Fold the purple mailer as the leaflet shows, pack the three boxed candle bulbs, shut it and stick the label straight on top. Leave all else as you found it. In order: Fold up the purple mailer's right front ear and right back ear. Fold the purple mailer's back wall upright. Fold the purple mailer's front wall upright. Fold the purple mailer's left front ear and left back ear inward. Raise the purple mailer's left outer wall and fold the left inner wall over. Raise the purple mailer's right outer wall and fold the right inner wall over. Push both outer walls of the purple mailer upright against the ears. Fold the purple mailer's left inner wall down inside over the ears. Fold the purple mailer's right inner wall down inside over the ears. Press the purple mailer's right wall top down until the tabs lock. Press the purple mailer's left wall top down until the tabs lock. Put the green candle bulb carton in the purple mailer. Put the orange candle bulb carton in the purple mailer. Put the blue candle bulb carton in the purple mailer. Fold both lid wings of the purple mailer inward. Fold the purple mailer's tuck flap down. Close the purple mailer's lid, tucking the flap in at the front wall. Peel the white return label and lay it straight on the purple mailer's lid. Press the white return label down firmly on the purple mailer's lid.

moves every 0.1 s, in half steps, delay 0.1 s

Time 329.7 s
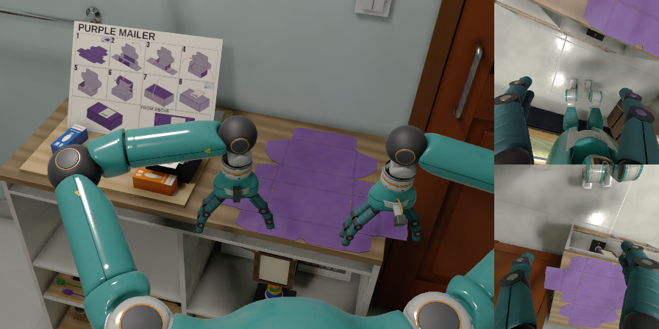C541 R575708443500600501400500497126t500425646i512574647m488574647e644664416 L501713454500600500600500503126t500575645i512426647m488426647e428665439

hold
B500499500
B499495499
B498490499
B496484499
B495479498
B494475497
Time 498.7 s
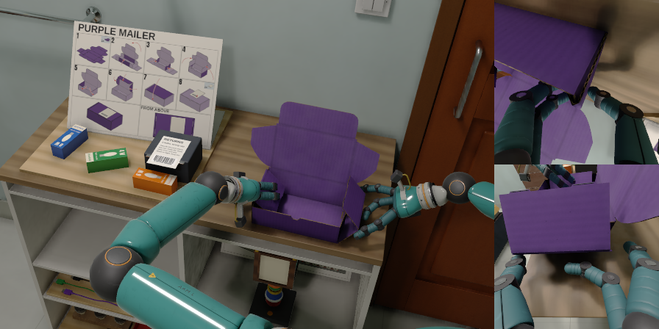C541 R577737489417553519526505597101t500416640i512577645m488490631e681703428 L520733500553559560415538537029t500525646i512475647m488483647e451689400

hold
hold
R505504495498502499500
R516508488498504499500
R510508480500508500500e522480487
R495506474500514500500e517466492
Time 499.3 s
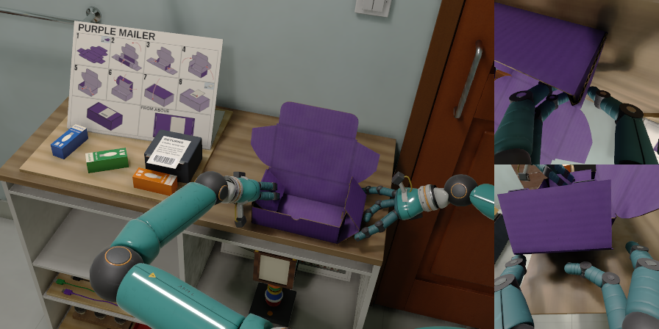C541 R579737488418553520527506596102t500416640i512579644m488490631e683702426 L520733500553559560415538537029t500525646i512475647m488483647e451689400

R489502478500512500500
hold
hold
hold
R488502505
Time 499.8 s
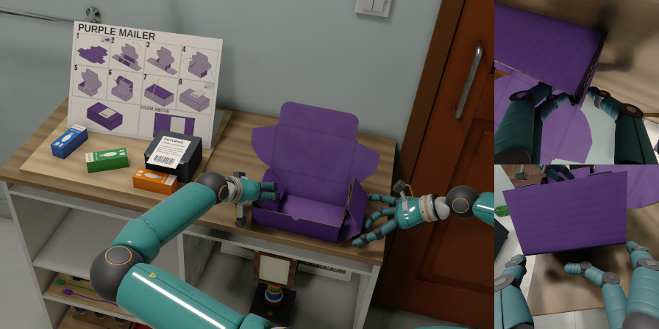C541 R578738484419553526534506594102t500416640i512579644m488490631e685697425 L520733500553559560415538537029t500525646i512475647m488483647e451689400

R475504510
R470504510
R470502510
R473500509
R475500508
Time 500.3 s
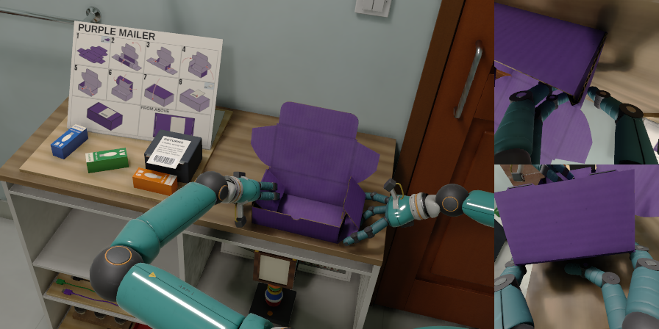C541 R572739486419553526534506594102t500416640i512579644m488490631e680698428 L520733500553559560415538537029t500525646i512475647m488483647e451689400

R479500507
R484500506
R488500505
R491500502m500502502
Rm500503502
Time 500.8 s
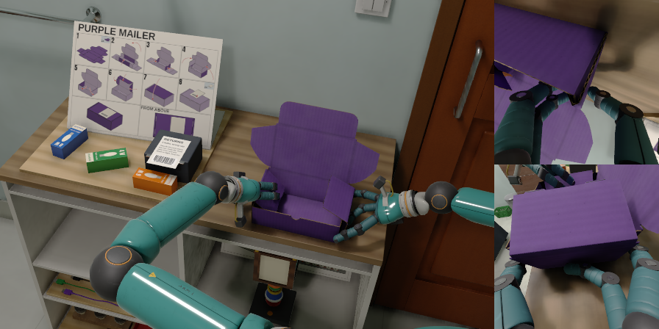C541 R567739488419553526534506594101t500416640i512579644m488489630e676698431 L520733500553559561415538537029t500525646i512475647m488483647e451689400

R498500501m500504503
Rm500505504
hold
Rm500504504
Rm500502503
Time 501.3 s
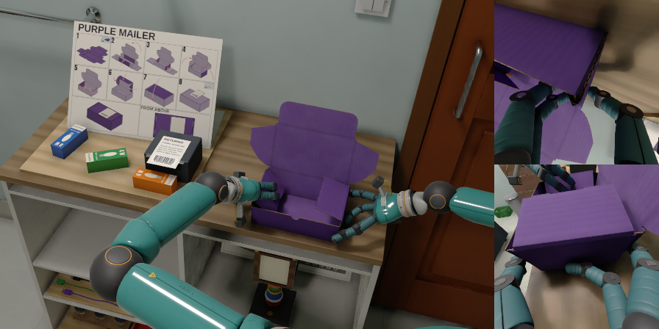C541 R567739488419553526534506594103t500416640i512579644m488492632e675698431 L520733500553559561415538537029t500525646i512475647m488483647e451689400

Ri500497501m500501502
Ri500496501m500499500
Rm500498498
Ri500496501m500498497
Ri500495502m500498497
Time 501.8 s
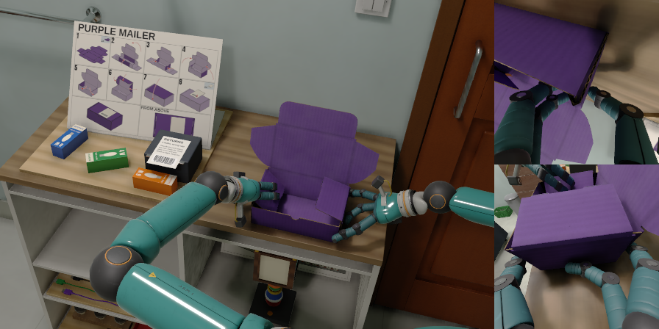C541 R567739488419553526534506594101t500415640i512577645m488490632e675698431 L520733500553559561415538537029t500525646i512475647m488483647e451689400

Ri500494502
Ri500493502m500500499
Rm500501501
Rm500502503
hold
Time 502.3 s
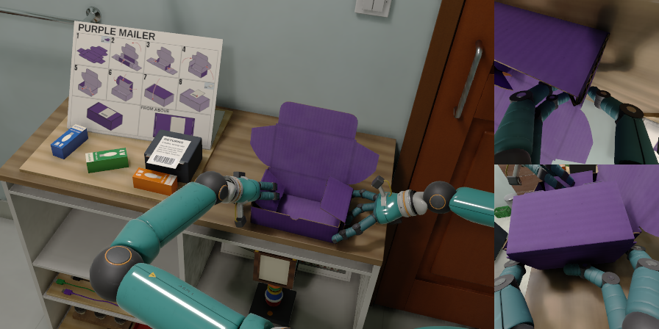C541 R567739488419553526534506594099t500414639i512573646m488489629e675698431 L520733500553559560415538537029t500525646i512475647m488483647e451689400

hold
hold
R495500503m500502502
R493502504m500503502
R493500504m500504502
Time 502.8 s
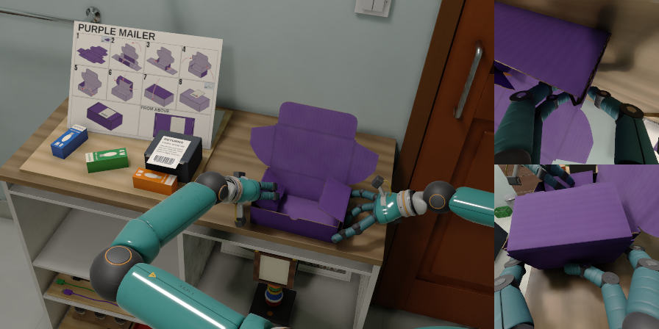C541 R566739488419553526534506594099t500414639i512572646m488490631e675698431 L520733500553559561415538537030t500526646i512475647m488483647e451689400

hold
Ri500497501m500504503 Lt500498499
hold
Ri500495501
Ri500494501m500501502
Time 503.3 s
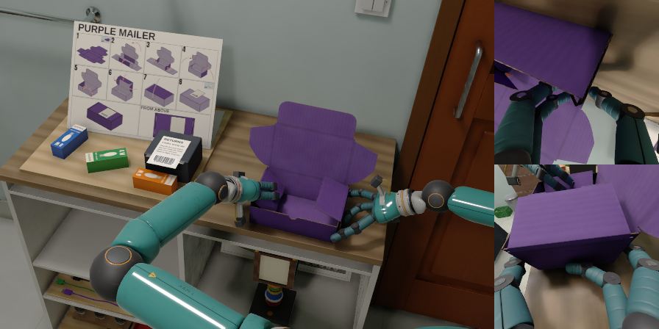C541 R566739489419553526534506594100t500414639i512572646m488492632e674699432 L519733500553559561415538537031t500527646i512475647m488483647e451689400

Rm500499501
Rm500498500
Ri500497501m500497499
Rt500503502m500498498
Rm500498498
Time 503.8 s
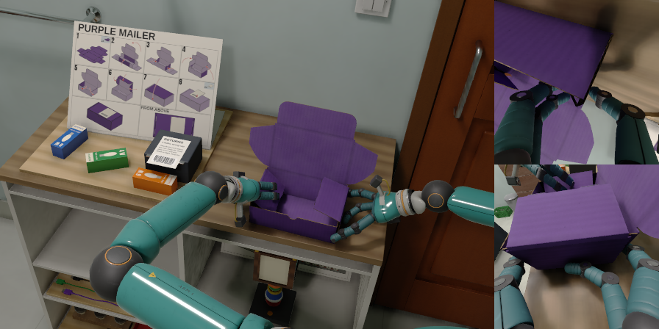C541 R566739489419553526534506594099t500413638i512570646m488490632e674699432 L519733500553559561415538537031t500527646i512475647m488483647e451689400

hold
Rm500502501
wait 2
L504498499500508492500t500499500m500499500
Rm500502501 L506494500500516485500t500503500i500496500m500492500
Rm500503501 L501494502498524485500t500506500i500492500m500486500
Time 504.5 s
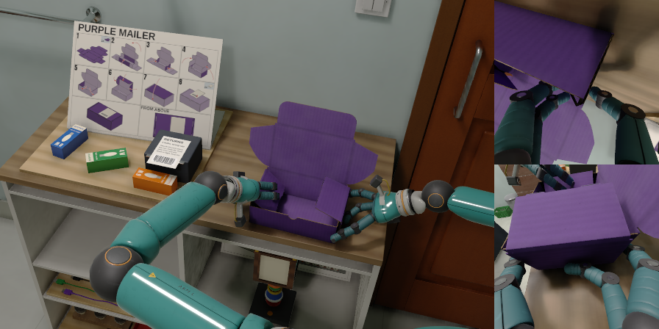C541 R566739489419553526534506594099t500414639i512570646m488490631e674699432 L520732500555558560417540539032t500528646i512475647m488483647e451690400

L498494506500530485500t500506499i500491500m500485500
L495496509499532487500t500504499m500489500
Rm500499500 L495498509500532492500t500502499
L499498510502528494500
Ri500496501 L501498511503524497500
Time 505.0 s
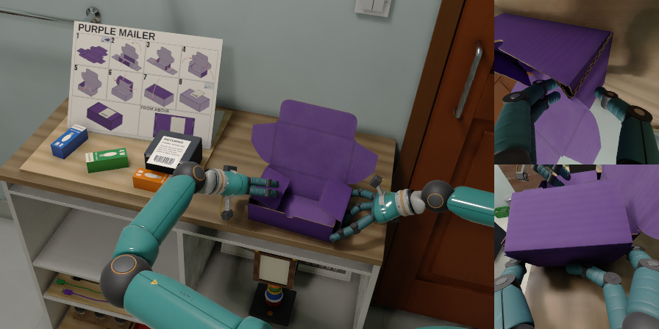C541 R566739489419553526534506594099t500415639i512570646m488492631e674699432 L519731501575552542434548558052t500536645i512467647m488467647e454700405

Ri500495501 L502500509502522499500
L502500509502518501500
L503500505500510500500t500498500
L501502502500504500500t500497500
hold
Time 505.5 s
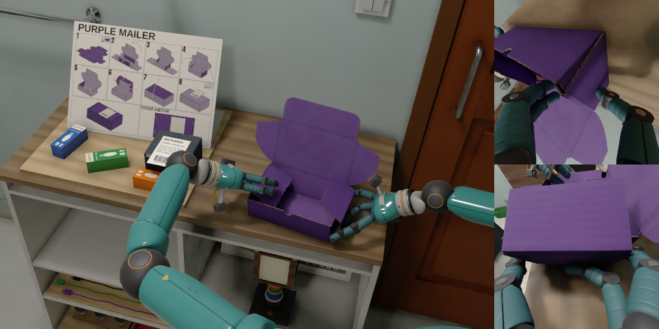C541 R566739489419553526534506594097t500415639i512569646m488490631e674699432 L520731503582550529446548569054t500537645i512466647m488466647e460704412

L502500501
Lt500497501
hold
Lt500496501
Lt500496500
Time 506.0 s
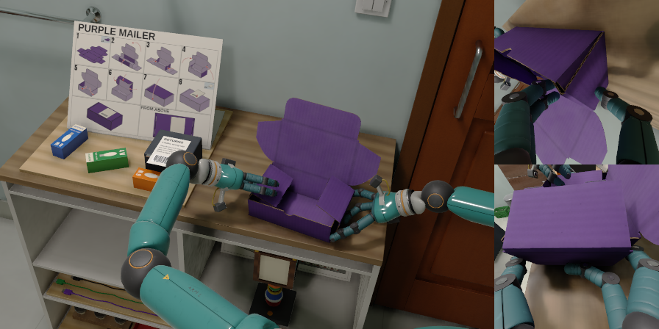C541 R566739489419553526534506594097t500415640i512568646m488490631e674699432 L520731503582550529446548569053t500536646i512466647m488466647e461704412

hold
Lt500497499
Ri500504500m500501501
Rm500502502
Ri500505499 Lt500498499
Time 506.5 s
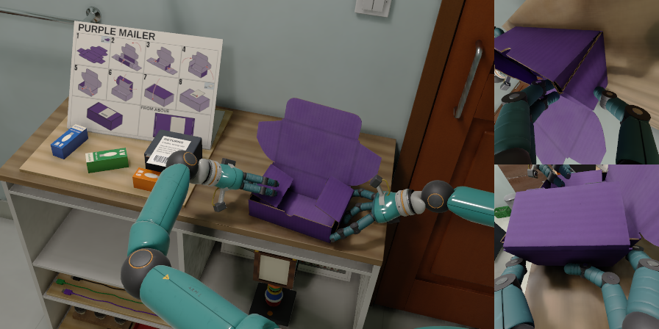C541 R566739489419553526534506594097t500415640i512569646m488490631e674699432 L520731503582550529446548569052t500535646i512466647m488466647e461704412

Ri500505499m500503503
Ri500506498
hold
Ri500503499m500502501
Rm500501500
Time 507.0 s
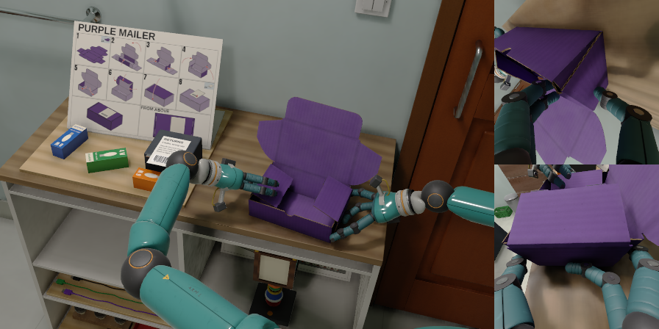C541 R566739489419553526534506594101t500416640i512578644m488491632e674699432 L520731503582550529446548569052t500535645i512466647m488466647e461704412

Rm500500498
Rm500499497 Li500501499
Rm500498497 Lt500499500
Rm500497498
Rm500499500
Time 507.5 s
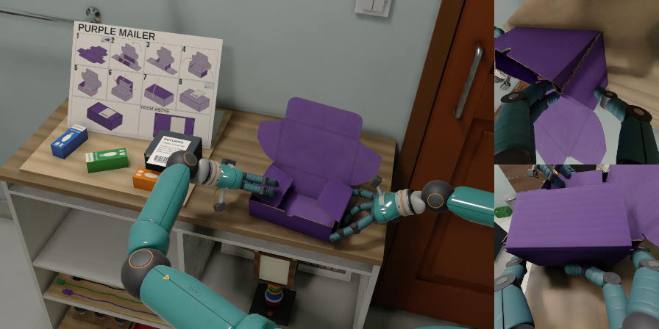C541 R566739489419553526534506594101t500416640i512579644m488490629e674699432 L520731503582550529446548569052t500535645i512466646m488466647e461704412

Rm500500501
R502500501m500501502
R511500497 Li500500501
R523500492
R529500491
R529500491
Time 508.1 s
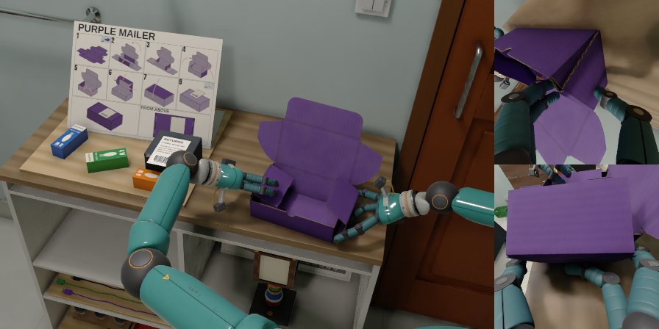C541 R569739488419553526534506594101t500416640i512579644m488490631e676699431 L520731503582550529446548569052t500535645i512466647m488466647e461704412

R525500490 L499500496500496500500i500501500
R523500492 L502500494500492500500
R523502500500498500500e515500492 L503500490500490500500t500500501
R521502508500496500500 L503500488500488500500t500501500
R520500512500494500500 L503500488499484502500
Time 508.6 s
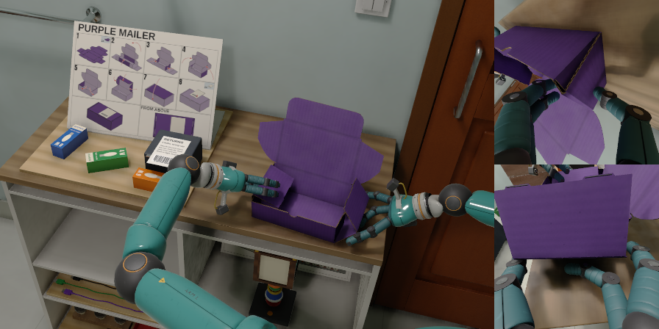C541 R575739487419553525533506594101t500416640i512579644m488490631e682699427 L520731502580550533442548566051t500534646i512466647m488466647e458703410

R520500510500494500500 L505500489500484500500
R520500510500494500500 L506500487500486500500
R520500510500494500500 L505500489500486500500
R518500511500494500500 L505500491500488500500
R516502509500494500500 L504500493500492500500
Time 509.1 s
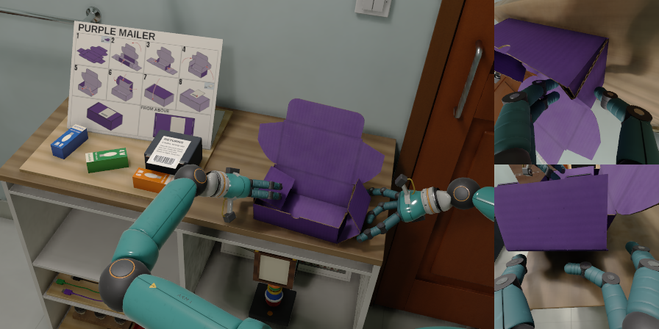C541 R581739489418553521528506596101t500416640i512579644m488490631e683702426 L522731499574550544434548557052t500535645i512466647m488466647e453700403

R511500505 L501500496
hold
hold
R498500499
R496500491501506498500
R493500481500512500500
